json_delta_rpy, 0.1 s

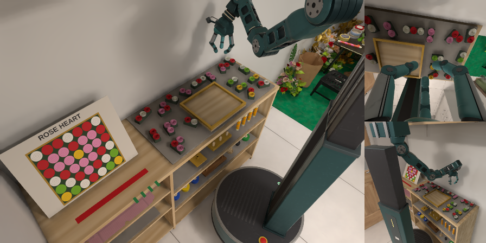R 451 -307 1010, 0 0 -100, -69 -73 0, 36, tips 0 -26 153, 23 13 153, -23 13 153. Base. Camera 129 765 1731, 29 -58 -76, -89 -45 0

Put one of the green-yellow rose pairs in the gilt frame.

{"arm": {"position": {"x": -5.2, "y": -0.5, "z": -6.8}, "rotation": {"roll": 0.0, "pitch": 0.0, "yaw": 1.5}}}
